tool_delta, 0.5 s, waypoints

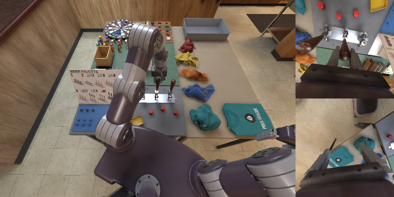R 552 561 96, 0 100 0, -91 0 42, 94. L 70 666 524, 1 100 1, -100 0 1, 33. Base. Head 25 60. Camera 920, 0 87 50, 100 0 0

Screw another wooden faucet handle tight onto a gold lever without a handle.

R500500500500500500500 L500501510500500500495 B500500500
